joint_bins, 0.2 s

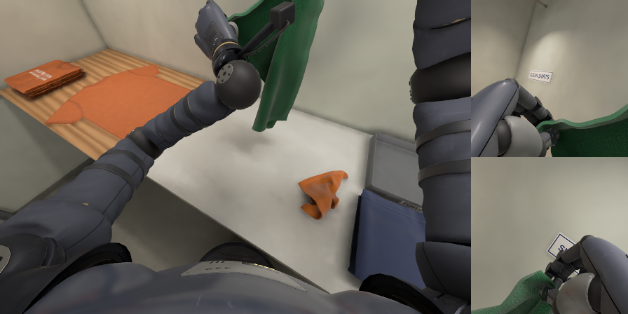R joints 102 15 -44 93 29 -105 50, 595 -76 578, 59 4 -80, 80 -9 59, 0, tips 16 46 121, 19 63 126, 4 59 125, -13 55 121, -27 57 109. L joints 66 12 -54 119 -33 -105 97, 581 68 444, 95 -13 -27, -28 -75 -61, 0, tips 15 -45 122, 16 -58 125, 3 -54 124, -12 -51 122, -28 -53 109. Torso joints 661. Base. Head 6 54. Camera 123 7 563, 58 6 -81, 10 -100 0

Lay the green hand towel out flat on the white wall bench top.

128 129 129 130 129 124 130 0 128 128 128 128 128 128 128 128 128 128 128 128 128 128 128 133 136 137 135 151 135 107 0 128 128 128 128 128 128 128 128 128 128 128 128 128 128 128 128 128 128 128 128 128
